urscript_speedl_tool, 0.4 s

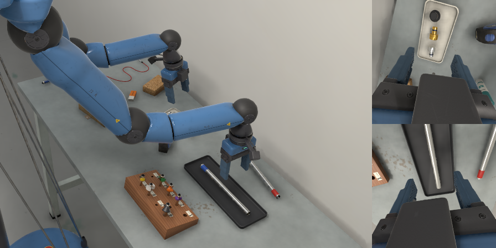R 214 1020 1094, 0 100 0, 83 -1 56, 70. L 35 1003 1465, 18 98 5, -62 15 -77, 70. Base. Camera 1945, 4 61 79, 100 -6 0

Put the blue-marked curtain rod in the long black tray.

speedl(in_tool([0.000, -0.001, -0.027, 0.00, 0.00, 0.00]), a=5) # right
rq_move(65) # right
speedl(in_tool([0.000, 0.000, 0.000, 0.00, 0.00, 0.00]), a=5) # left
rq_move(66) # left
set_base([0.000, 0.000, 0.000])
